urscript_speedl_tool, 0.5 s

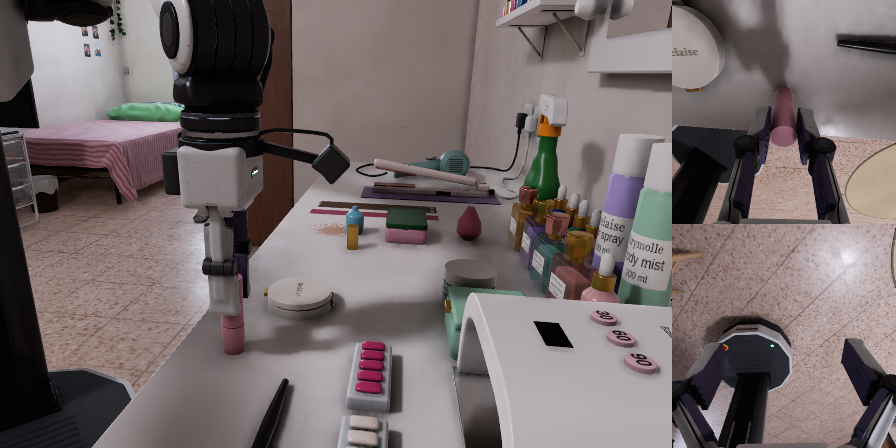R -478 14 108, 0 100 0, -80 0 -60, 96. L -93 190 392, 0 100 0, -9 0 -100, 23. Camera 253, 1 31 95, 100 -2 0

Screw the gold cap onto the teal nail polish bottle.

speedl(in_tool([0.000, 0.000, 0.000, 0.00, 0.00, 0.00]), a=5) # right
rq_move(0) # right
speedl(in_tool([0.004, -0.009, -0.040, 0.01, -0.01, -0.14]), a=5) # left
rq_move(152) # left
